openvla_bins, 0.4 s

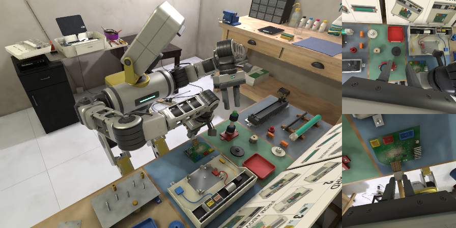R 89 82 877, -18 61 77, -80 36 -47, 21. L 232 -34 797, 17 96 21, -92 23 -31, 36. Base. Camera 1503, 1 -78 -62

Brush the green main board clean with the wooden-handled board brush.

142 142 115 128 128 128 0 128 128 128 128 128 128 83 128 128 128
